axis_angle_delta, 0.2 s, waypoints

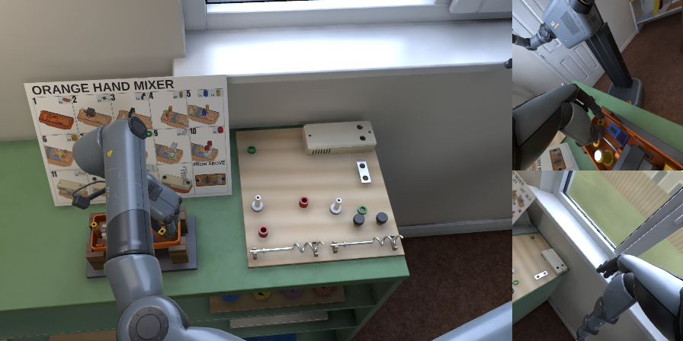R 421 -331 405, 0 0 -100, 100 0 0, 96, tips 17 -13 122, 29 106 123, 6 107 125, -18 107 121. L 552 359 118, -7 1 -100, 70 72 -4, 1, tips 16 -34 123, 25 -59 124, 6 -45 63, -14 -42 56. Camera 104 381 1011, 48 -24 -84, -41 -91 4

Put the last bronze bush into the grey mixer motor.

right position: 0.0 0.0 0.0; rotation: -0.40 -0.13 0.91 0.3; thumb: 0.0 0.0 0.0; index: 0.0 0.0 0.0
left position: 0.0 0.0 -0.2; gripper: 0.0; thumb: 0.4 -0.9 -0.2; index: -0.1 0.9 -0.3; middle: 0.0 0.0 0.0; ring: 0.0 0.0 0.0
